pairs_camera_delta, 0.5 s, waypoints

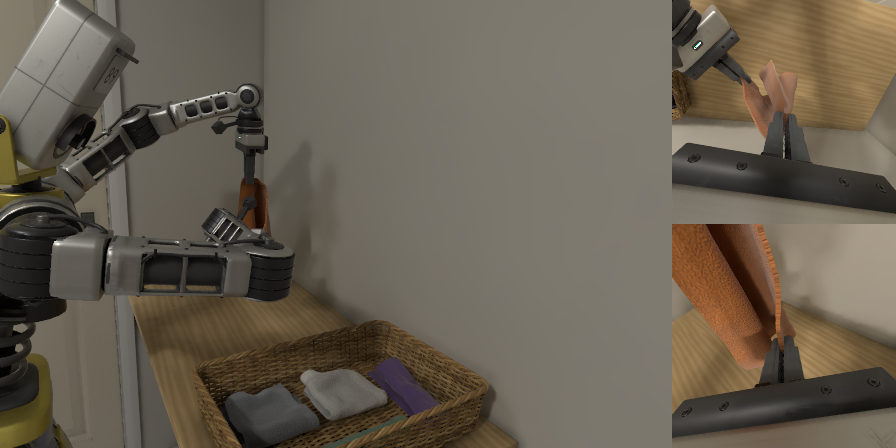R -196 69 1135, 23 32 92, 97 2 -25, 3. L -227 -117 1169, -6 96 29, -43 -29 86, 4. Base. Camera 532, 4 -98 -21

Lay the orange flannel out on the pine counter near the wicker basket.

R: position x=+61 y=-19 z=-60 rotation rx=-23.0 ry=-11.3 rz=-9.6 grip=-3 | L: position x=+27 y=+23 z=+6 rotation rx=+2.5 ry=+34.2 rz=+6.5 grip=-4 | base forward=+0 left=+0 turn_left=+0.0
